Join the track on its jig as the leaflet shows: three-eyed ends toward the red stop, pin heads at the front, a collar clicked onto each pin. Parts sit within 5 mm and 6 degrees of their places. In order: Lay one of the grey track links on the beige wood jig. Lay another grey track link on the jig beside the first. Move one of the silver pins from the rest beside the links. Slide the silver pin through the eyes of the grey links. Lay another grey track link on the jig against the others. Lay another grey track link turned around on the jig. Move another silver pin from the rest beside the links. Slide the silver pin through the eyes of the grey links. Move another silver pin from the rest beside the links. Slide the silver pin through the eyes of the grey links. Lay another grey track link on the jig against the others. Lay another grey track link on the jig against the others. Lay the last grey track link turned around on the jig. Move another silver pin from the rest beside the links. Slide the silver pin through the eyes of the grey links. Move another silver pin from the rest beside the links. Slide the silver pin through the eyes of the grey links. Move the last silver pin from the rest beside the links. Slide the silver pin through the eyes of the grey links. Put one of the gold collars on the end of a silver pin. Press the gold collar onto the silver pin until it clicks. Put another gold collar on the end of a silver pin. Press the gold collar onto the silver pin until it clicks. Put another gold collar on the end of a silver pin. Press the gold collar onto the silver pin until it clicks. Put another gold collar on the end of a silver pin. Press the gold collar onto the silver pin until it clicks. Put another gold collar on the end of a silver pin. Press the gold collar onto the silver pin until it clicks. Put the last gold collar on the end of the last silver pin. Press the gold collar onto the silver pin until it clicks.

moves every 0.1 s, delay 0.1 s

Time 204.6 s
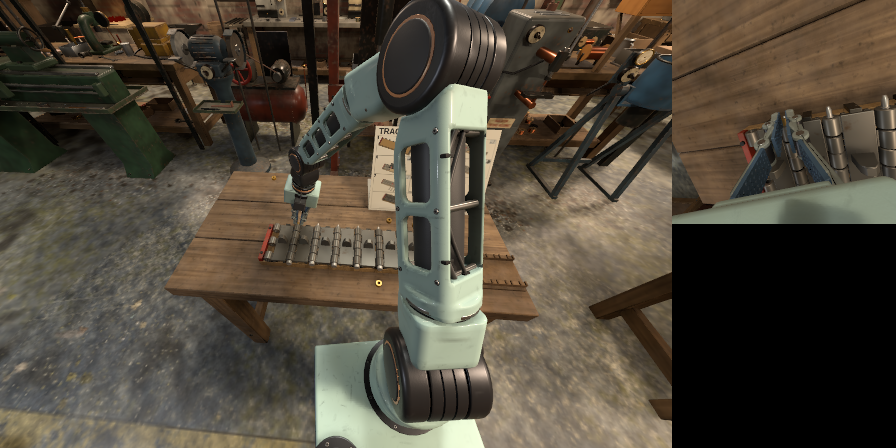C550 R467645378487598515599514493009e517520317

R498501503499500489500
R500500503500500496517
R501501501
hold
hold
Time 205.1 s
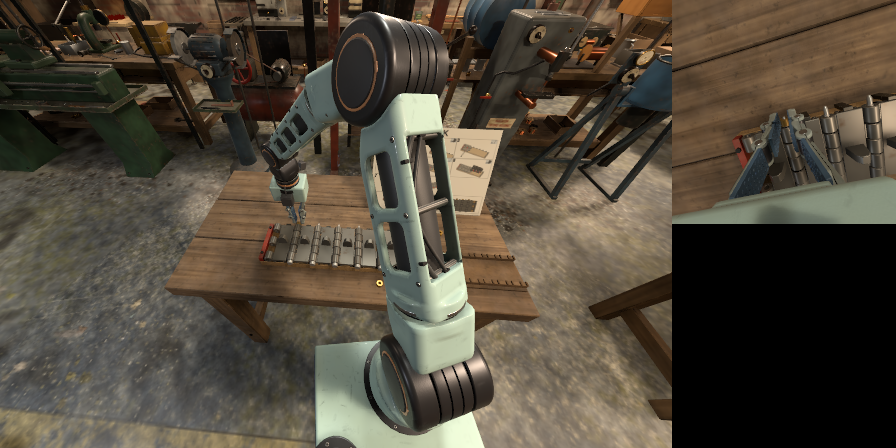C550 R466645378501599513600500493025e512522317

R500501500
R500504500
R500507500
R500507500
R500504500
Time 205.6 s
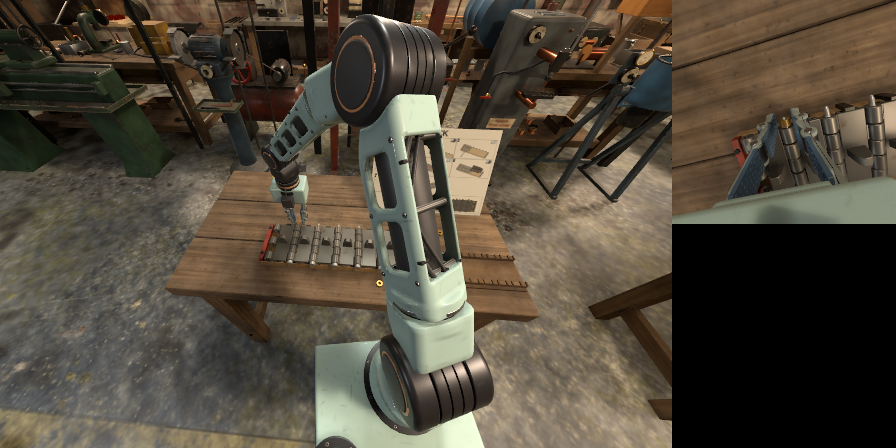C550 R466647378501599513600500493025e511523318

R500502500
hold
R500501500500500500475
hold
hold
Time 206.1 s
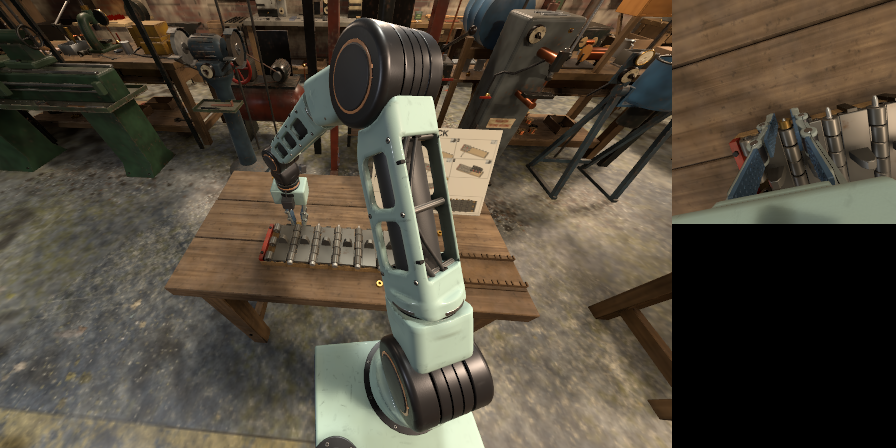C550 R466648378501599513600500493019e511523318

hold
hold
hold
R500500501
R500500503
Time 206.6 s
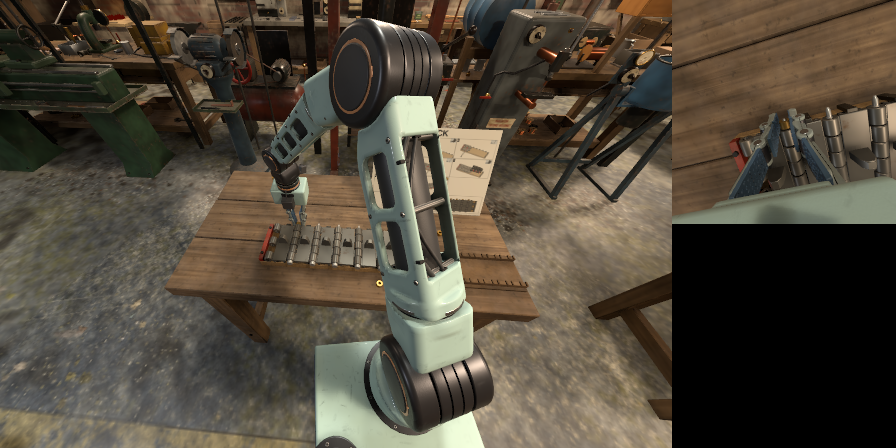C550 R466648378501599513600500493017e511523319

R500500504
R501499505
R501499506
hold
hold
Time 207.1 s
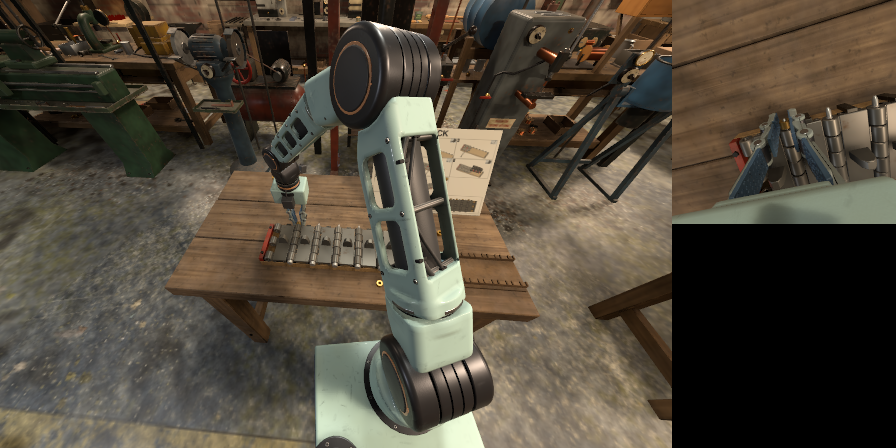C550 R467648378501599511600499492017e511524320

R500499504
R500499502502500501510
R500499501501500501508
hold
hold
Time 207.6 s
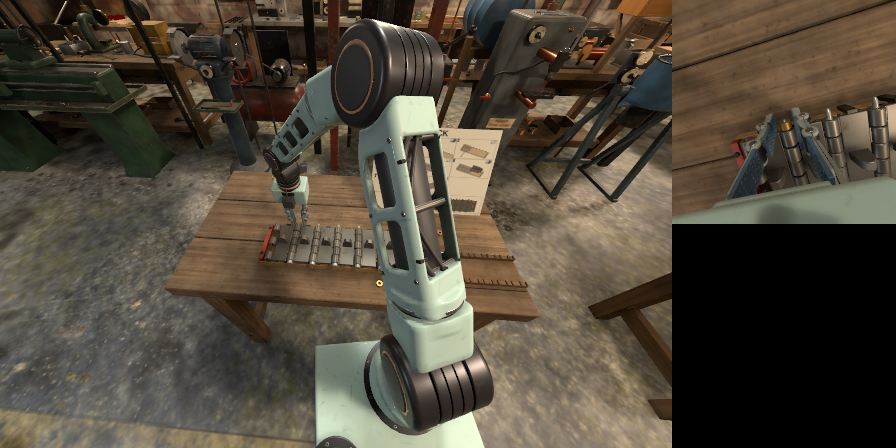C550 R466648378501599512600500492025e512523319

R500498501501500499509
R499486505
R495475511502500500500
R488477527507500500500
R480487541511500499500
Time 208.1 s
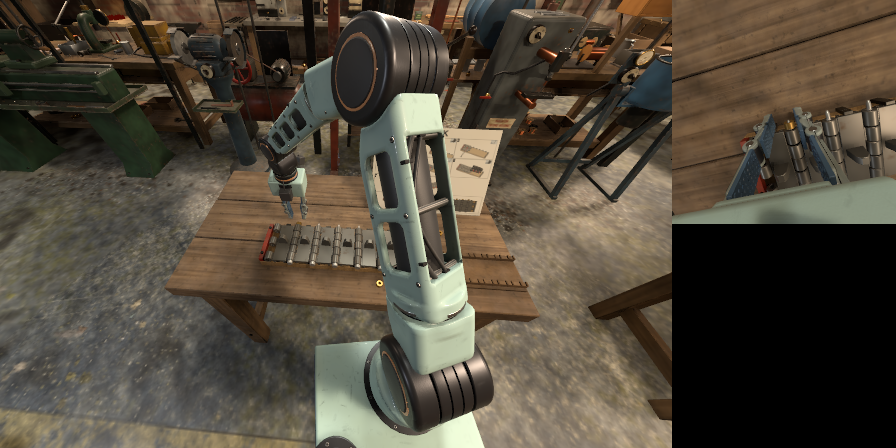C550 R464639385501598518600500492034e510522317

R475495548512500499500
R474498550514500499500
R474498550515500499500
R473498549514500499500e476524511
R474498551515500499500
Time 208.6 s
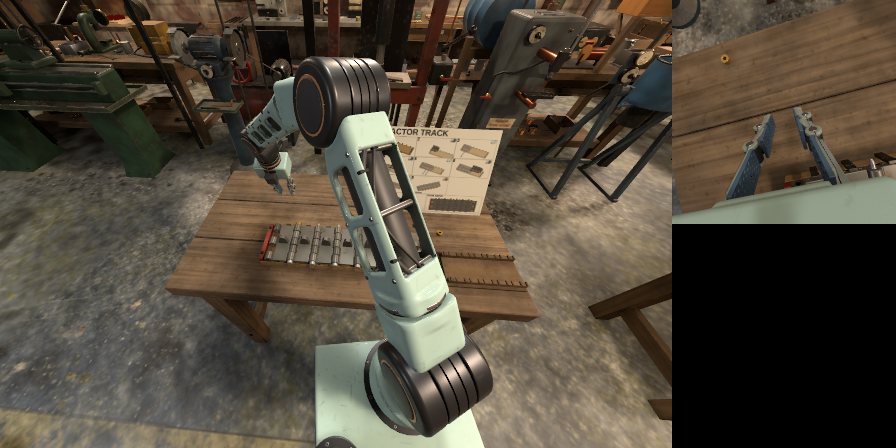C550 R450637411504591540600500492034e498533323

R474499551515500499500
R473498550515499499500
R474498549515499499500
R475499549515500500500
R476501547514500500500
